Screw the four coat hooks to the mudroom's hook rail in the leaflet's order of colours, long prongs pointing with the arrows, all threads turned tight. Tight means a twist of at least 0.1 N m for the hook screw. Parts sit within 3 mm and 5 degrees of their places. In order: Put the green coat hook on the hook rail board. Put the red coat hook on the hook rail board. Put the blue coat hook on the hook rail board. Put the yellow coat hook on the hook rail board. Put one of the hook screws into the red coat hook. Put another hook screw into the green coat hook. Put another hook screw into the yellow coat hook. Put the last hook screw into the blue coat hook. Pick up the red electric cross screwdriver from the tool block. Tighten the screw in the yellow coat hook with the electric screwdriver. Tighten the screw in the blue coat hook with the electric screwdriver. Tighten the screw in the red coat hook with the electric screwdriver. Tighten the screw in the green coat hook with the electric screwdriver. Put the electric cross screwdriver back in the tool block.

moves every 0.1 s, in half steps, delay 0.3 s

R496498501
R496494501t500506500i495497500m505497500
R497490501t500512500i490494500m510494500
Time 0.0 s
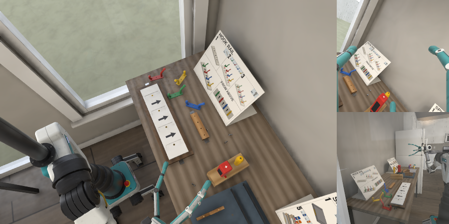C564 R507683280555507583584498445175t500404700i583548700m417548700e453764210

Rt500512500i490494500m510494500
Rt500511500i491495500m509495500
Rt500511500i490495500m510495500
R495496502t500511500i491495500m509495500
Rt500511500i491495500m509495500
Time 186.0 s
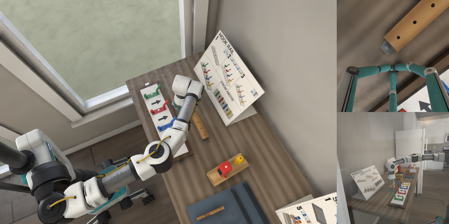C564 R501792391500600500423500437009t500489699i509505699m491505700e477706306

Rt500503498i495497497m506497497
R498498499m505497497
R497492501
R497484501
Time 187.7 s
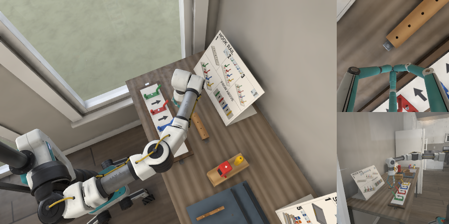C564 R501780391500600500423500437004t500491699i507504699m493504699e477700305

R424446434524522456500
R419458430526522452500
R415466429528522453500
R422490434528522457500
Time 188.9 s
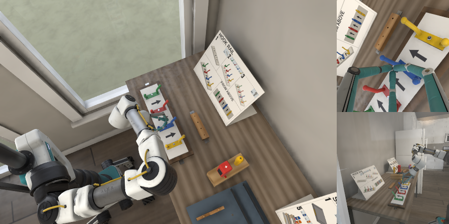C564 R478770368559577524429564470004t500491699i507504699m493503699e480676284

hold
hold
R498498499501500498500
hold
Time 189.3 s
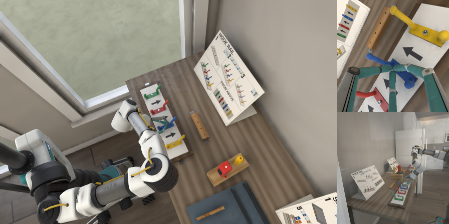C564 R478780368559577524429564471004t500491699i507504699m493503699e481681287

hold
R497500501
R497506501
R497514501
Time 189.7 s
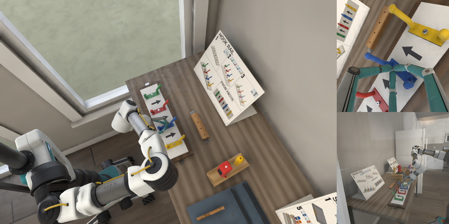C564 R478780368560576524429564471004t500491699i507504699m493503699e481681288

R497514501
R497512501
R497508501
R496506501501500498500
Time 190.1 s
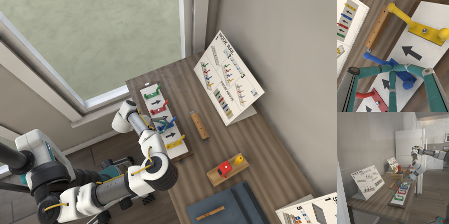C564 R478782368560576524429564471004t500491699i507504699m493503699e481683289

R494506500505500487500
R489506496509500476500i497496498m504497499
R485508495515500465500
R484508496516500461500e479528569
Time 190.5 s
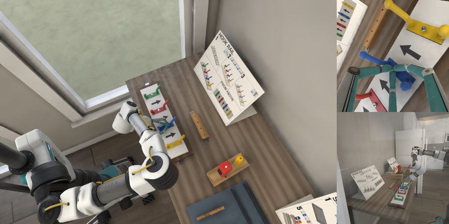C564 R478784368560576524429565471004t500491699i507504699m493503699e481684289

R486508497517500459500e476538574
R488508498515500463500e472540571
R490504499511500474500
hold
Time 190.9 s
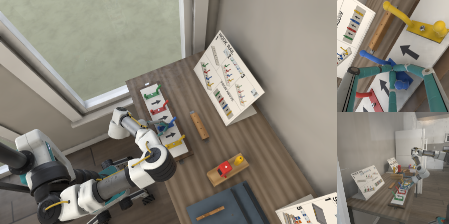C564 R477785367572563529442578476004t500490699i507503699m493503700e479687298

hold
hold
Rt500503499i497498499m502498498
Rt500501500i499499500m501499500
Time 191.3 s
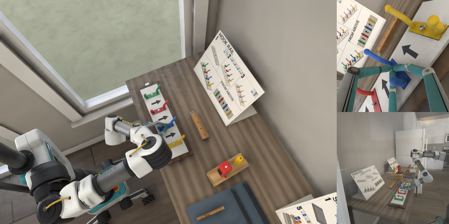C564 R476785367582547534456588482004t500490699i507503699m493503700e475692307

Rt500499500i501500500m499500500
Ri501500500m499501500
Rt500498500i502501500m498501500
Rt500497500i502501500m498501500
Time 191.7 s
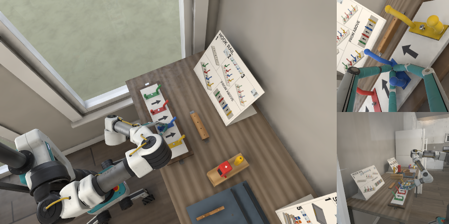C564 R476785367582547534456588482005t500490699i507503699m493503699e475692307

Rt500494500i506503500m494504500
Rt500494500i506504500m493505500
Rt500497500i505504500m493505500
Rt500499500i504504500
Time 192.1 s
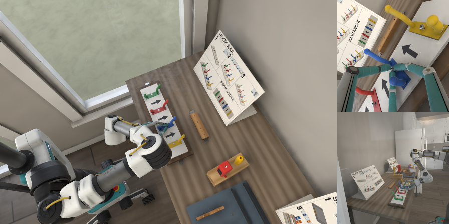C564 R476785367582547534456588482009t500487699i509504699m491504700e475692307

R497498501i503504501m496504501
R499494502499502508500i503504501m497504501
R499488502498504518500i502504501
R504480501496508535500i502505501m498504501
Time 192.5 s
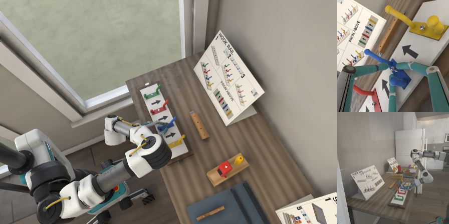C564 R476784367582547534456588482022t500482699i515507698m485507699e475692307

R506472502496512552500
R509466505499520563500i500501501m501499500
R509464505500526570500i499498500m502498500e528480391
R510466508500532572500
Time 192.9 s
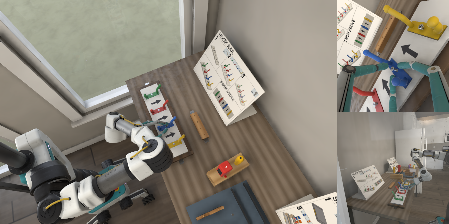C564 R476784367577555531448583482026t500482699i517510699m482511700e477690302

R512468508498534571500
R511474510492534569500
R514480509488532568500
R512486508483528564500
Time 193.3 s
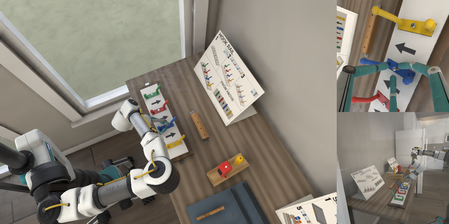C564 R476780367553582520417555492025t500482699i517510700m484510700e483685284

R513490507481522559500
R506492506488512540500
hold
hold
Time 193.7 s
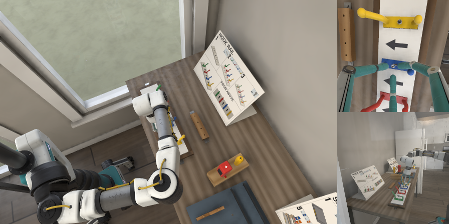C564 R477778367518598506402517509025t500482699i516510700m484510700e485691278

hold
hold
R498506499
R498512499
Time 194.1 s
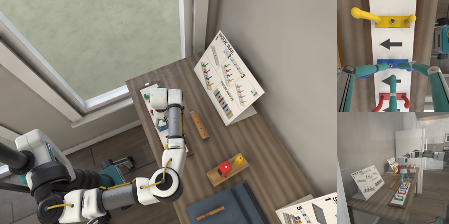C564 R477777368500600500401500513025t500482699i516510700m484510700e485695279

R499518502
R499522502
R499524502498502499500
R500524500
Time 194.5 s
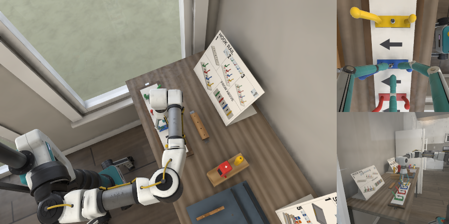C564 R477778367500600500401500513025t500482699i516510700m484510700e485695279

R499520502
R499516502
R497510501
R498504499
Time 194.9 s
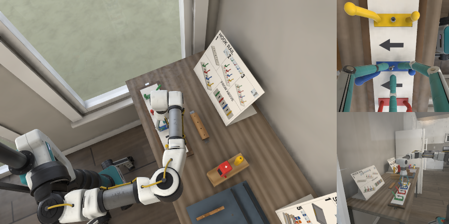C564 R477783368500600499401500514025t500482699i516510700m484510700e485698280

hold
Ri500499500
hold
Rt500502501i497498500m503498500
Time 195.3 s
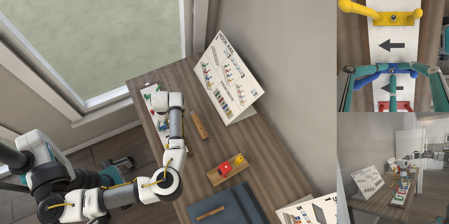C564 R477785368500600499401500514025t500482699i516510700m484510700e485699280

Rt500504501i496497500m505497500
Rt500505500i495497500
R497498501t500504499i496498499m505497499
Rt500505498i494497498m506496498
R496498501t500501500i499500500m501499500
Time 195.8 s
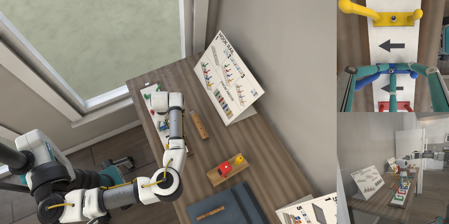C564 R477785368500600499401500514017t500485700i513507700m488508700e485699280

R494498498t500499501
R494498498i500500501
R494498498m501500499
R494498498
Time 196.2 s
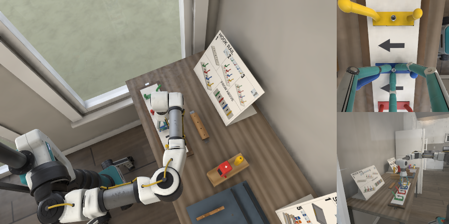C564 R477785368500600500401500514012t500488699i511506699m489506700e485699280

R494498498i501501500
R494498498
R494498500
hold
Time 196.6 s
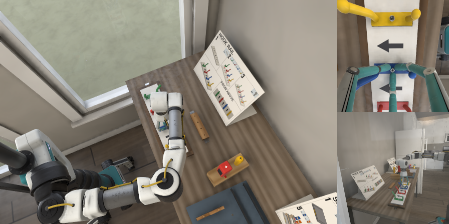C564 R477785367500600500401500514012t500487700i510506700m489506699e485699280

hold
R497498501
R499498502
R501498503
R501498503
R501498503
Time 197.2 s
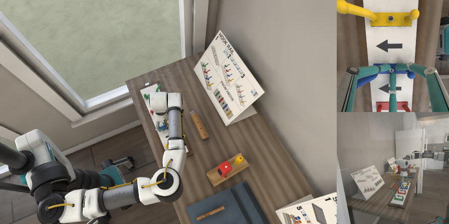C564 R476785367500600499401500514013t500487700i511507700m489506699e485699280

hold
hold
hold
hold
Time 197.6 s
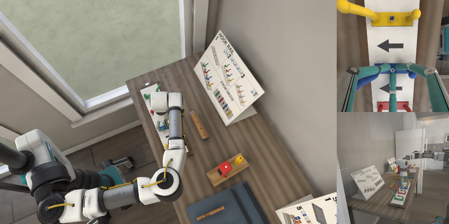C564 R477785367500600499401500514013t500487700i511507700m489506699e485699280

Rt500495500i505502500m495503501
R497494501t500494500i505503500
R497486501i504502500
R496474501m498501500
R496462501
R498456499
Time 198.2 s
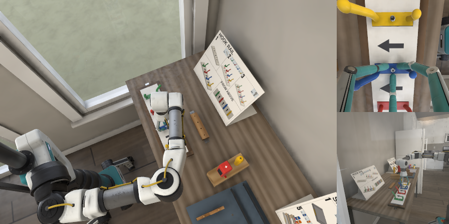C564 R477785368500600499401500514022t500482700i515509700m485509700e485699280

R498466499
hold
hold
hold
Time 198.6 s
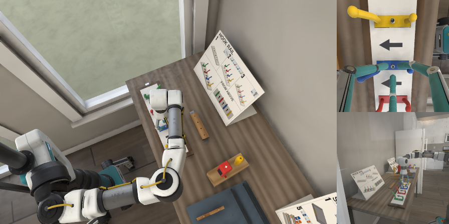C564 R477779367500600500401500514024t500481700i516509700m484509700e485696280

R499472497501494498500t500498500i502501500m498501500
R503446491501484496500t500492500i507504500m493504500e499470485
R514430473502458494500t500487500i511507500m489506500e501462462
R525434454503434491500t500484500i514508500m486508500
R534446442502416488500t500486500i513508500m487508500
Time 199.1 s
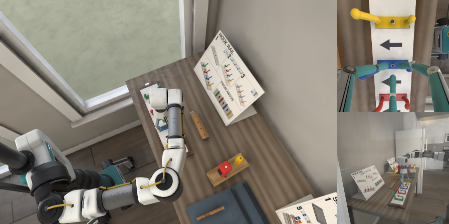C564 R477777367500600500401500513025t500481700i516509700m484509700e485695279

R537456437501410485500
R537464437500408483500
R536468436498410482500
R536468436496410482500
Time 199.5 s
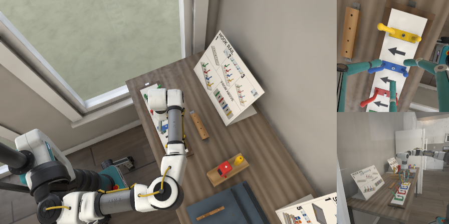C564 R481765361505600503402506479061t500463700i532518700m468518700e485688270

R536466436494410481500e490490420
R538468437493408478500
R537468439491410478500
R537468439489410477500
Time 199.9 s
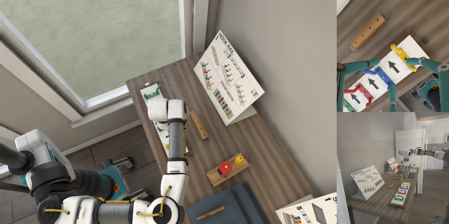C564 R489760350513599507429514431069t500459700i535521700m465521700e485687255

R537468439485410476500
R536468436483410475500
R536466436483412475500
R535466438482414472500
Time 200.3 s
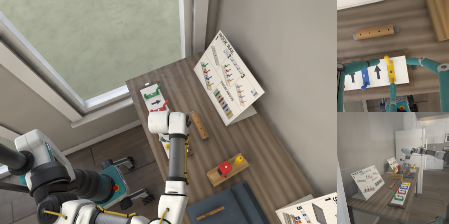C564 R497754339521597512479517404069t500459700i535521700m465521700e482686241

R537468439480414472500
R537468439479414471500
R537468437477414470500e461506424
R537468437475416470500e461508426
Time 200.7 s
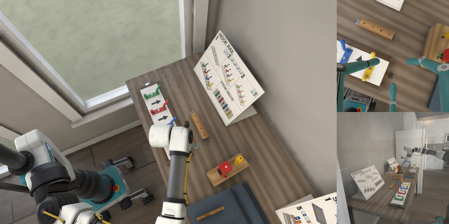C564 R504748327528595516534506406069t500459700i535521700m465521700e478687227

R537468437474416467500e459510430
R537470439472416466500e460518435
R537468439470418466500e458520434
R535468438468420465500e458518440
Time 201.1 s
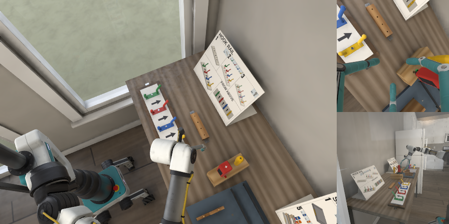C564 R513742315536591521580482442069t500459700i535521700m465521700e471688212

R538468437466420464500
R541472438465422462500
R541480445466426464500
R539498463474442472500
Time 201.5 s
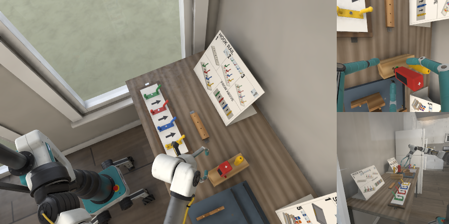C564 R519737305543587525590460486069t500459700i535521700m465521700e465690203

R534514482481462481500
R521516495
R508508501
hold
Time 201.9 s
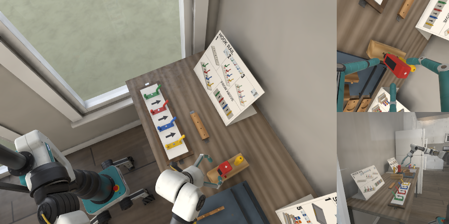C564 R528734296548583529576444533069t500459700i535521700m465521700e459694196

hold
hold
hold
hold
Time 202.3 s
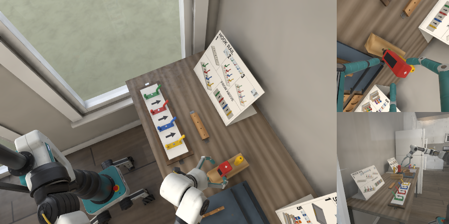C564 R531736295550582529571442541069t500459700i535521700m465521700e458695195

R497496503
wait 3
R504514506500502500500
R516532510500504500500
R526550516
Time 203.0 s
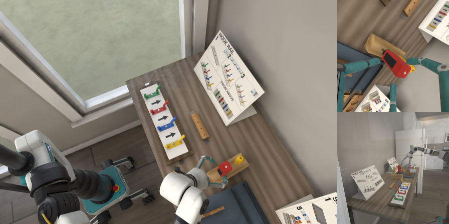C564 R531736295550582529571442541069t500459700i535521700m465521700e459695195

R533558520
R537562522
R536562524
R531554520
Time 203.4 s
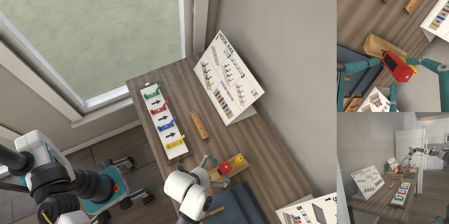C564 R534743297550582528571443540069t500459700i535521700m465521700e460695197

R524542515
R514524509e507498509
hold
hold
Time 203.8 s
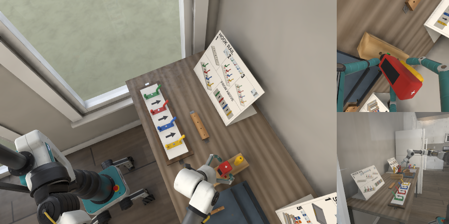C564 R541754301550582528572443540069t500459700i535521700m465521700e464697201

hold
hold
Rt500506500i496497500m504497500
hold
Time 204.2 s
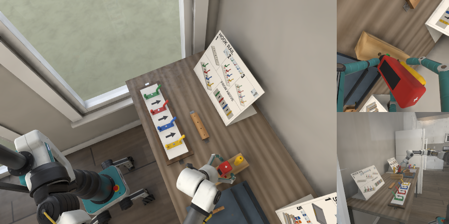C564 R542756302550582528571442540069t500459700i535521700m465521700e465696202

Rt500506500i495497500m505497500
Rt500506500i495497500m505497500
Rt500506500i495497500m505497500
Rt500506500i495497500m505497500
Rt500501500i495497500m501499500
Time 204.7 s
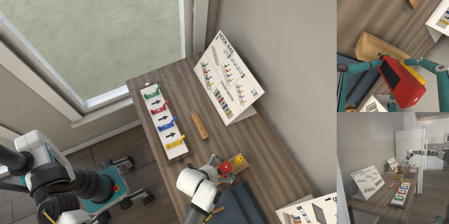C564 R542756302550582528571442540057t500466700i531518700m469518700e465696202

R497496501t500500499i495497499
Rt500503499i498499499m503499499
Rt500519495i480489493m522488493
Rt500534489i461478483m541477483
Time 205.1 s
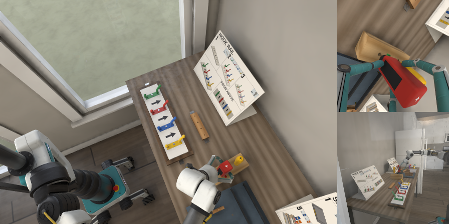C564 R542756302550582528571443540049t500469700i525514700m472516700e465696202

Rt500543482i448471472m553470472
R497490501t500541484
R497482501t500538485i448472472
R497468501m552472473
R497452501i448473472
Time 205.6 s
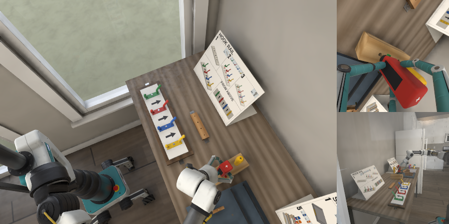C564 R542756301550582528572443540040t500476697i523512699m475514699e465696202

R497438503
R497426503
R495416502m554473472
R496410501
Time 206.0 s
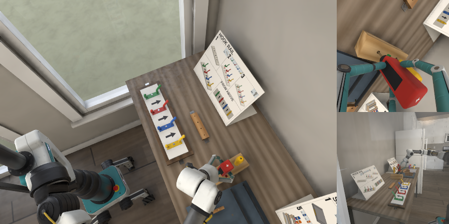C564 R542751301550582528572443540039t500476697i523512699m475513699e465695202

R496424501
R496454501
Rt500537486i447474471m554473472
hold
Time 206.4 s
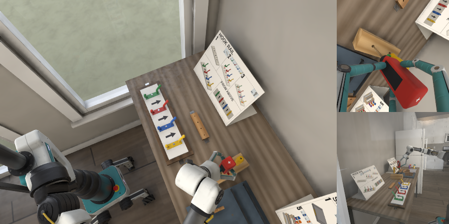C564 R542737302550582528571443540039t500476697i523512699m475514699e465692203

hold
R475500517
R450504533498496499500
R424508551498494499500t500536486i447475471m555474472
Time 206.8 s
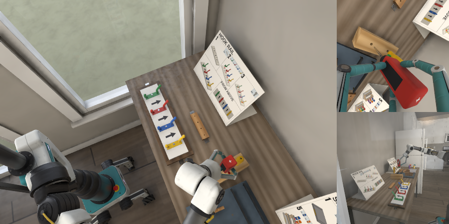C564 R542734302550582528571443540039t500477697i523512699m475514699e466691204

R410510561500492500500e506492513
R404512567500492500500e509486516
R401514569500490500500
R398514570500490500500
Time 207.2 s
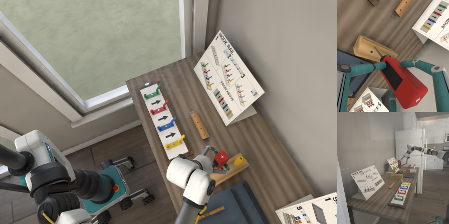C564 R534735308550582529570443542039t500477697i523513699m475514699e466691205

R398514570500490500500t500535487i446475471m555475472
R398512570500490500500
R401514569500490500500
R402514567499490502500i445476470m555474471e525484549
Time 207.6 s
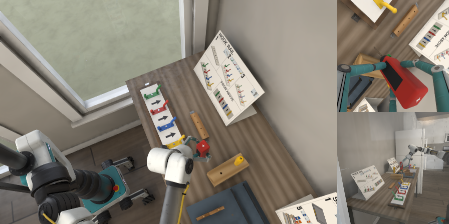C564 R517739320548582531568442546039t500477697i523513699m475514699e469688209

R405516564499490502500e524480557
R413516560500492500500
R424518553500492500500
R444520537
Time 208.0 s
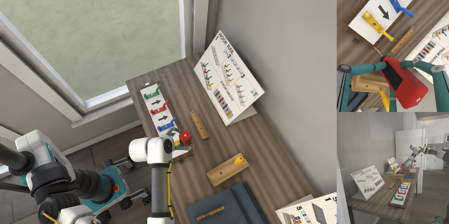C564 R499742332546582534565443550039t500477697i523513699m475515699e474685218

R463518521t500534488i445476470m556475471
R482512508502498501500
hold
R496498501
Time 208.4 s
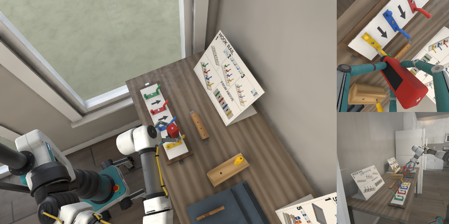C564 R487746341545582536563443553039t500477697i523513699m475515699e478682229

hold
Rt500532488m557475470
hold
R497500501i445477471
